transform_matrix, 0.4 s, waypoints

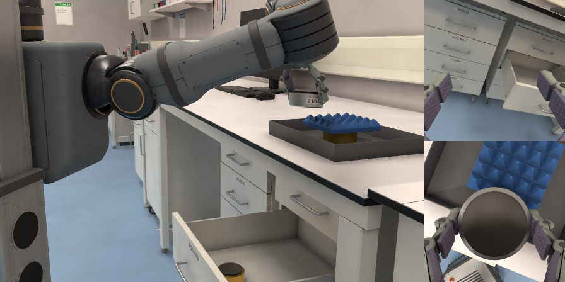R 473 -475 1013, 37 -24 -90, -53 -85 0, 82. L 621 249 781, 53 -85 -7, -79 -52 33, 106. Camera -660 -576 1145, 93 29 -21, 29 -96 0
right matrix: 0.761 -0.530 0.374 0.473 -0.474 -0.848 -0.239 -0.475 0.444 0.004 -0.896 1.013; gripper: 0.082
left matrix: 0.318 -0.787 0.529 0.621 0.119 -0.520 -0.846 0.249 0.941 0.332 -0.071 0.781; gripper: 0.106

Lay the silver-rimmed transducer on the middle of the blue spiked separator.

right matrix: 0.712 -0.571 0.409 0.517 -0.498 -0.821 -0.280 -0.549 0.495 -0.004 -0.869 1.021; gripper: 0.069
left matrix: 0.318 -0.787 0.528 0.621 0.120 -0.520 -0.846 0.249 0.941 0.332 -0.071 0.781
